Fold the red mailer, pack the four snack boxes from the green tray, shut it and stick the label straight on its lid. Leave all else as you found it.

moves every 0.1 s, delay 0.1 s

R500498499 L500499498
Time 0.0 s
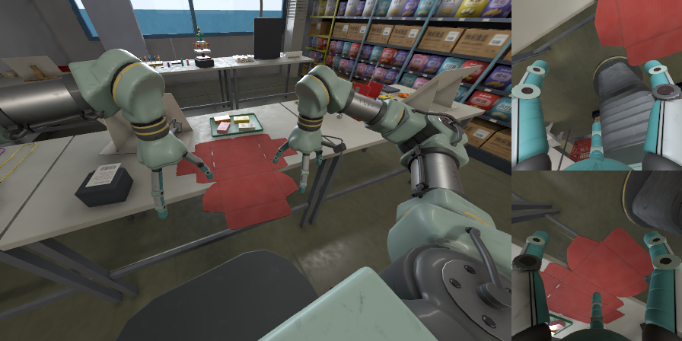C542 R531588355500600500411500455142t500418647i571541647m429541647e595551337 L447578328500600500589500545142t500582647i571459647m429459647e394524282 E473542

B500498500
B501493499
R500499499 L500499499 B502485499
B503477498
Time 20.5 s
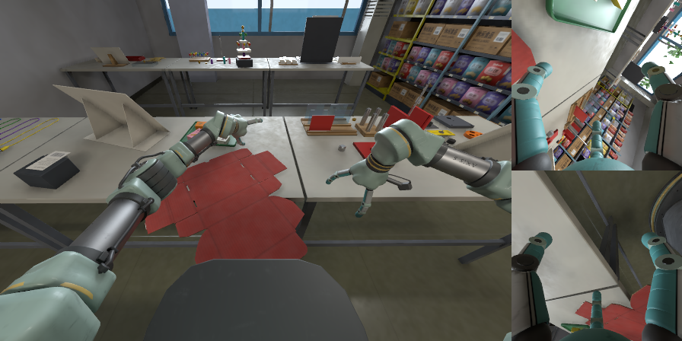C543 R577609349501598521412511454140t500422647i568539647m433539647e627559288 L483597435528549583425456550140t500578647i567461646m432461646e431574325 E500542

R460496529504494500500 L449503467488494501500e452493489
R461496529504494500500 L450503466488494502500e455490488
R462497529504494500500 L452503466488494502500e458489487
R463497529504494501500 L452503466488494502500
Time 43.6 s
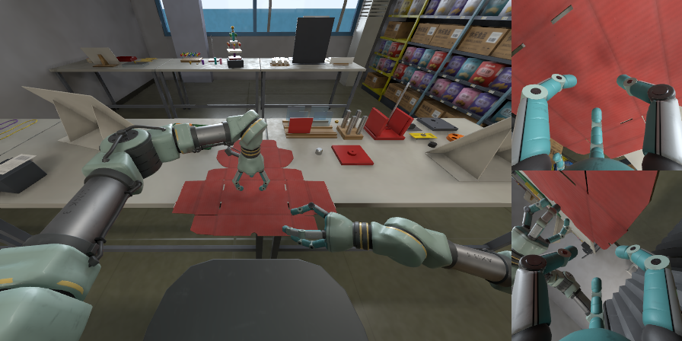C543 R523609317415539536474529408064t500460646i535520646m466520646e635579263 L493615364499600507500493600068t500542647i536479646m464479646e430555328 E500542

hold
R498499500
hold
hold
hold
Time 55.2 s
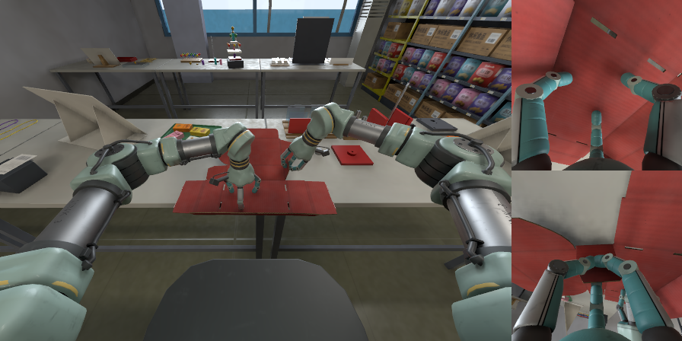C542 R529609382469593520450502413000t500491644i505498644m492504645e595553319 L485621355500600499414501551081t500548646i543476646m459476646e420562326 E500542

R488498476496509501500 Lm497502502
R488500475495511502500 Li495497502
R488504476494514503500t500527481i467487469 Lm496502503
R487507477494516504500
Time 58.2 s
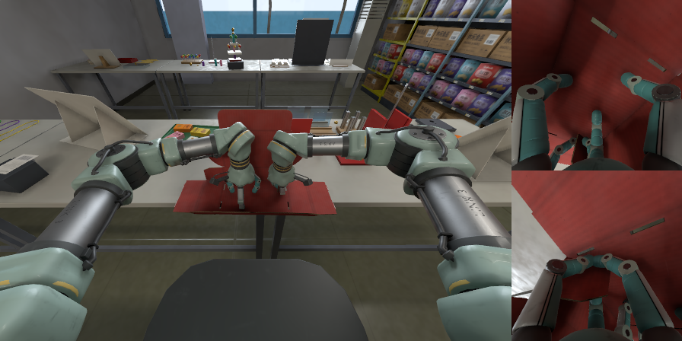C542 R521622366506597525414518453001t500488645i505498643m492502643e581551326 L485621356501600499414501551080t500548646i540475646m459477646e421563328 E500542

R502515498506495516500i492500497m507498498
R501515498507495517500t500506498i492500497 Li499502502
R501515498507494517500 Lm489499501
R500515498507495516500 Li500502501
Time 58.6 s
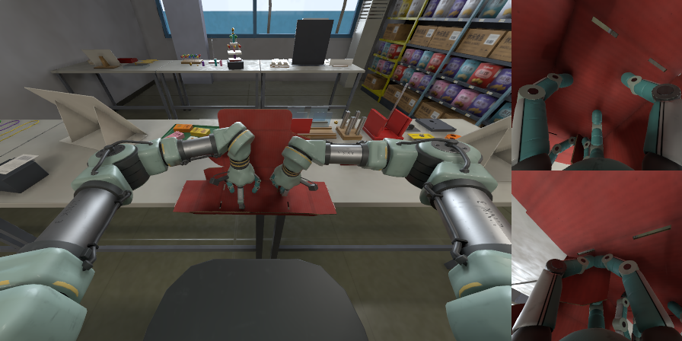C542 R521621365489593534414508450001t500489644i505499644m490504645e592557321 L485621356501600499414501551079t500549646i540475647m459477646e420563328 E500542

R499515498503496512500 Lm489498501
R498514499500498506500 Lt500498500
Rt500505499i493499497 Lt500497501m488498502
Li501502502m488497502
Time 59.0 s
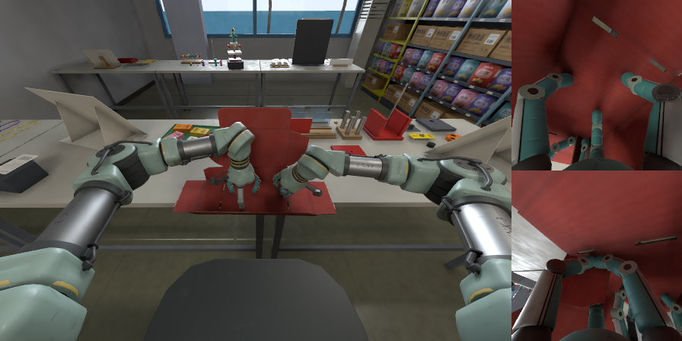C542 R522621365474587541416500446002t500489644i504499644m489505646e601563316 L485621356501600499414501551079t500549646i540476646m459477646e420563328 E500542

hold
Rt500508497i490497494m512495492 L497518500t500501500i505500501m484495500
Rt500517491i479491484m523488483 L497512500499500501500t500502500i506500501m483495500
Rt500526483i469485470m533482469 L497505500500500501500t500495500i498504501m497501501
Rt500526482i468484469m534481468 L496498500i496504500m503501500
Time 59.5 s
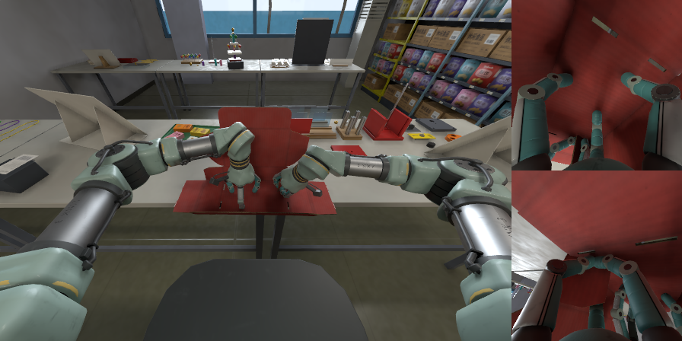C542 R522621365474587541415500447001t500490644i504500644m490505645e601563315 L485621356501600499414501551082t500549647i540475647m456476647e420563328 E500542

R496514498 L492490500501501501500
Rt500525483 L481480500t500495500i496503500
L472471499501502500500t500495500i495503500m505502500
L469473500502507499500t500495500m505502500
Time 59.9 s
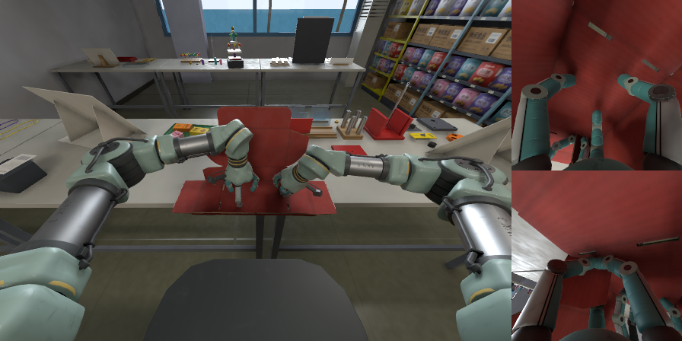C542 R522621364474587541416500447000t500491643i503501643m491506645e601562314 L482618355500600500414500552073t500543647i537479647m458477647e418560326 E500542

L470479500505514497500t500494500i495503500m505502500
L474486501507521496500t500494500i495503500m505502500
L477489502509525495500t500494500i495503500m504502500
L479491502509528495500t500494500i495503500m504503500
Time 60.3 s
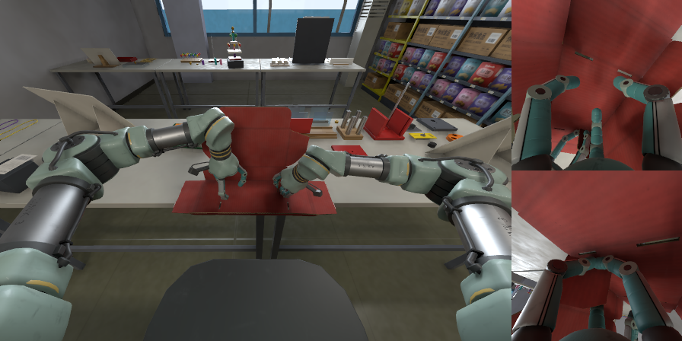C542 R522621364474587541416500447000t500491643i503501643m491506645e601562314 L472610355503600505423499563060t500536647i531482647m464479647e406555322 E500542

L479491502510529495500t500494500i495503500m504503500
L478491502510529495500t500494500i495503500m504503500
L478492502510528494500t500494500i495503500m505502500
L478492502510528494500t500494500i495503500m505502500
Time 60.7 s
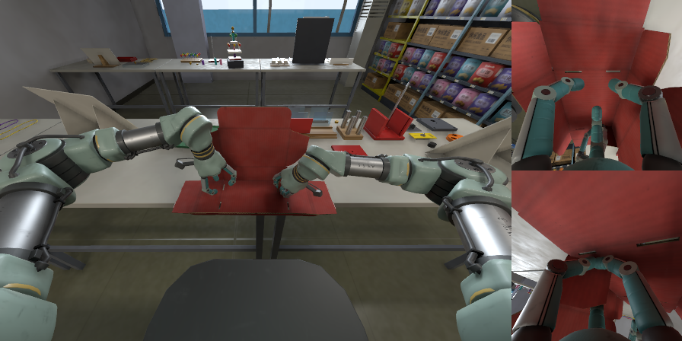C542 R522621364474587541416500447000t500491643i503501643m491506645e601562314 L465606356513598515450494586047t500528647i525485647m468482647e394554316 E500542

L478492502510529494500t500494500i495503500m505502500
L478491502510529495500t500494500i495503500m504503500
L478492502510529495500t500494500i495503500m504503500
L479492503510529495500t500494500i495503500m504503500
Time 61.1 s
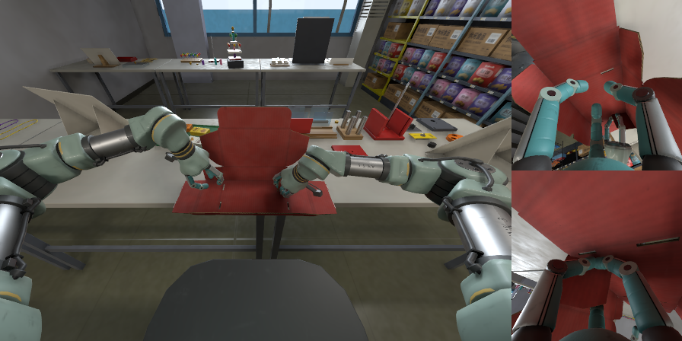C542 R522621364474587541415500447000t500491643i503501643m491505645e602563314 L457603357526594520483485597033t500520647i519489647m474485647e383555307 E500542

L479492503510529494500t500494500i495503500m505503500
L479492503510529494500t500494500i495503500m505502500
L479492505509528494500t500494500i495503500m505502500
L481493514506523491500t500494500i495503500m505503500
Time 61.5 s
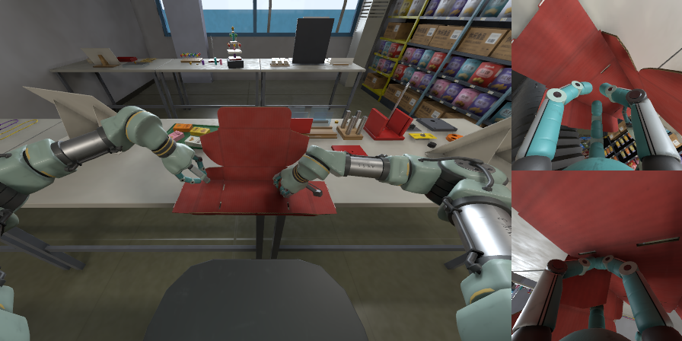C542 R522621364474587541415500447000t500491643i503501643m491505645e602563314 L450600358540590519517472595019t500513647i514492647m479488647e375556300 E500542

L483495524502518487500t500494500i494503500m505503500
L486497534499513483500t500495500i494503500m505503500
L488498540497510481500i494503499m505503499
L490500541496508481500t500498499m505503500
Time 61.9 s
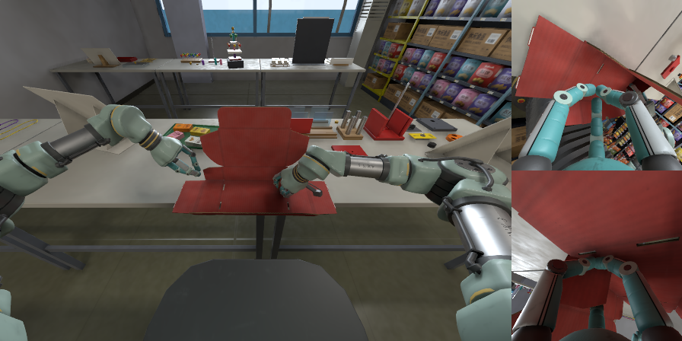C542 R522621365474587541415500447000t500491643i503501643m491505645e602563314 L444598365557582511534464587006t500506647i508495648m485491647e375558299 E500542

L492502542496507483500m504503500
L497509540498504488500m504503500
L501517540m505503500
L505522535m505503499
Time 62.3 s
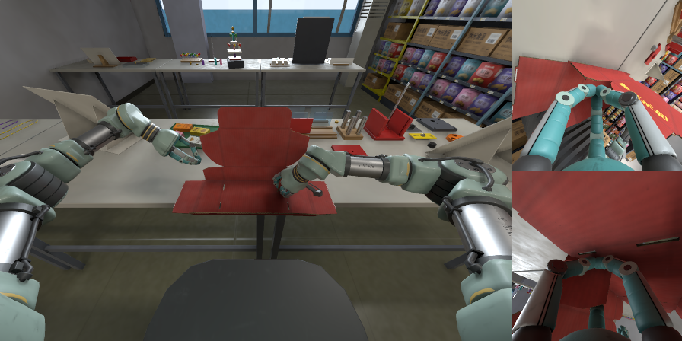C542 R522621364474587541415500447000t500491643i503501643m491505645e602562314 L442599380574568501534461586001t500506647i507495648m490494647e387562310 E500542

L509525523m505503499
L513527510t500495498i494504497m504502498
L515529501t500494497i493505496m505503497
L514526497i493505496
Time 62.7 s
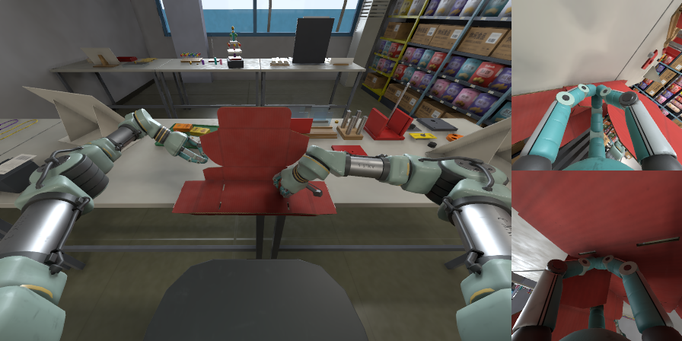C542 R522621364474587541416500447000t500491643i503501643m491505645e601562314 L445608389574567501534461585000t500506648i507495648m492496648e400564318 E500542

L508519486501499501500i493505496
L500509474503499501500
L496503465504498502500t500495497i493504496
L498500463504497502500t500496497
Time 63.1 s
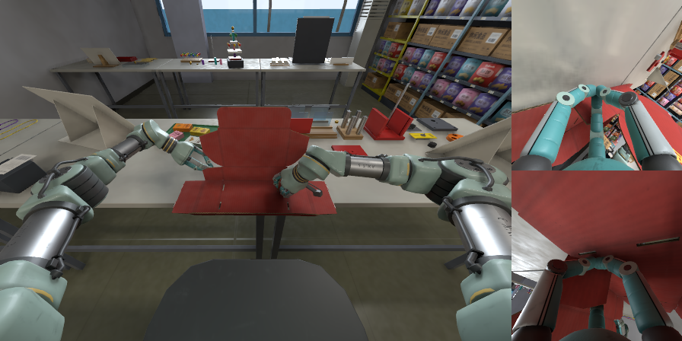C542 R522621364474587541416500446000t500491643i503501643m491506645e601562314 L448615385574568503534460585000t500506647i506496648m492496647e394570314 E500542

L504500463504495503500m505502497
L510499464505493505500i494504496
L518497467505492508500
L525495471505491510500
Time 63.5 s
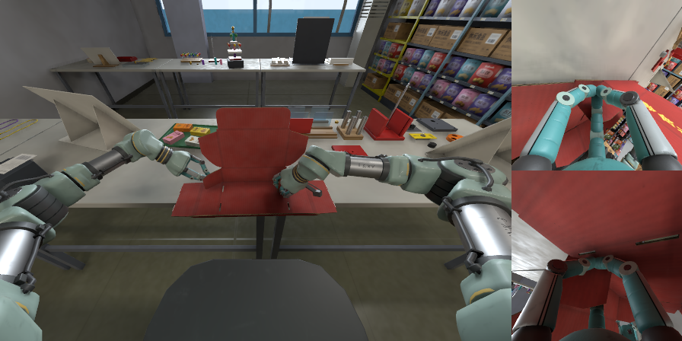C542 R522621364474587541416500446000t500491643i503500643m491505645e602563314 L449616372570570511530456585000t500506647i506496648m493496647e380572301 E500542

L530494476504490511500i494503497m504502498
L534495481503488512500t500496498
L536495488502487512500
L537496495501486512500
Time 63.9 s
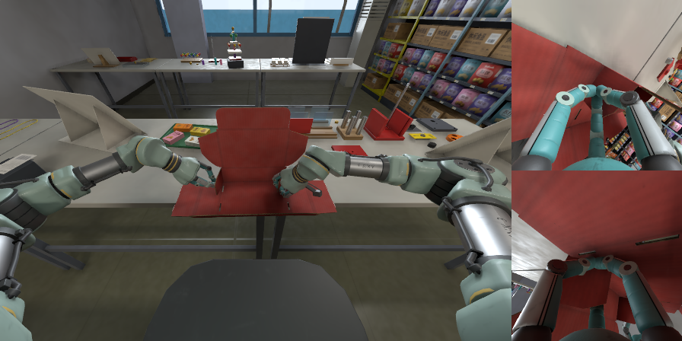C542 R522621364474587541416500446000t500491643i503500643m491506645e602563314 L458614364558578524526455586000t500506647i506496648m493496647e376569299 E500542

L537497503500484511500
L536498508499484510500
L532499513498486508500
L525500515497489506500
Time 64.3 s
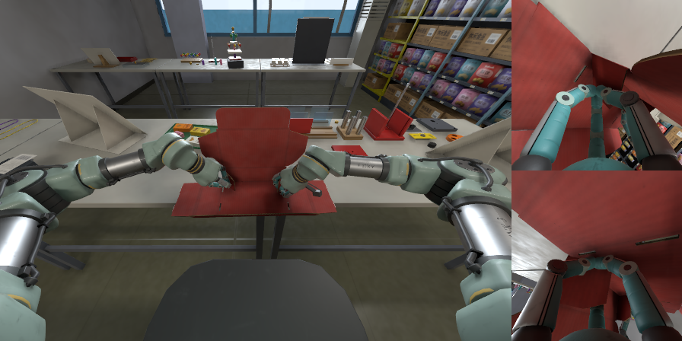C542 R522621364474587541416500446000t500491643i503500643m491506645e602563314 L471614364541585533516458589000t500506647i506495648m493496647e386565309 E500542

L516501515498493504500
L509500512t500497498
L504500508i495503497m504502498
L497499501500502500500
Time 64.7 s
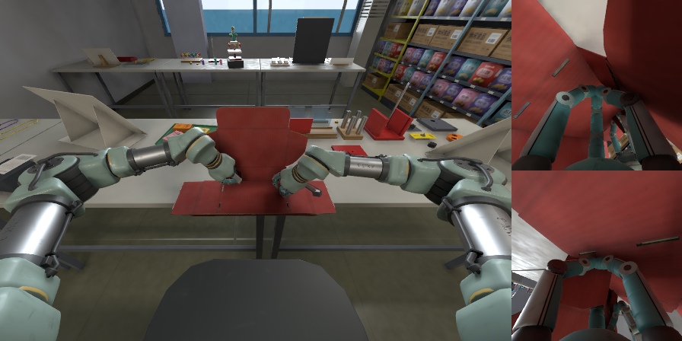C542 R521621364474587541416500446000t500492643i503501643m491506645e601563314 L478614369532588535509461592000t500506647i506495648m493496647e396564316 E500542

L483493488501507497500
L469485477502512494500i495502497
L462474474501514491500
L463465477500514489500
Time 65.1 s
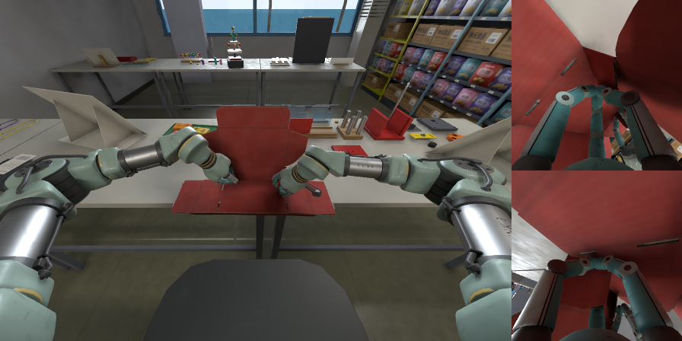C542 R521621364473587541416500446000t500492643i503501643m491506645e601563314 L473612366537587534514459590000t500506646i506495647m493496647e390564312 E500542

L467457482498514488500
L471458486498512489500
L482470491498508493500
L492486496499504497500
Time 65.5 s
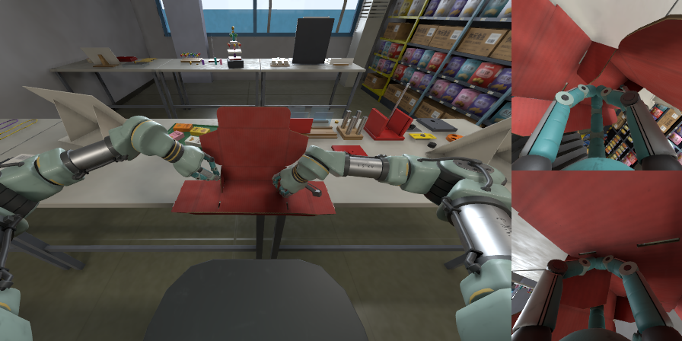C542 R521621365474587541416500446000t500492643i503501643m491506645e602563314 L461598358554580525523457587000t500506646i506495647m493496647e376560300 E500542

hold
hold
hold
hold
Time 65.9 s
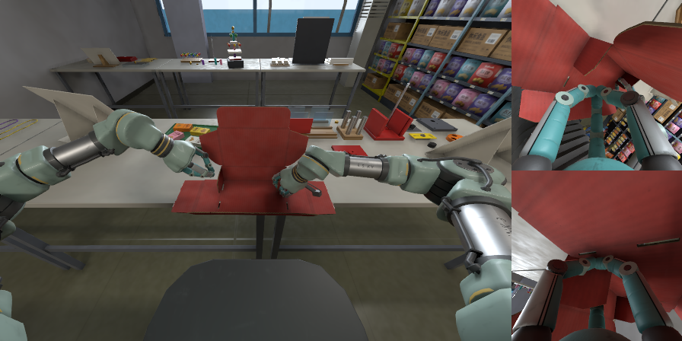C542 R521621365474587541416500446000t500492643i503501643m491506645e602563314 L459595357557579523525457587000t500506646i506495647m493496647e374559298 E500542

Lt500497498
L502500500
L502501500
hold
L501500500
hold
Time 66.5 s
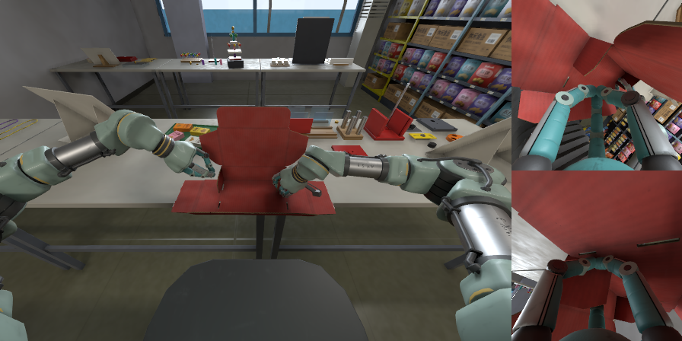C542 R521621365474587541416500446000t500492643i503501643m491506645e602563314 L459595357557579523525457587000t500507646i506495647m493496647e374559298 E500542

hold
L499499497
L493500483499503497500
L485501466498506494500
L480504453497508492500
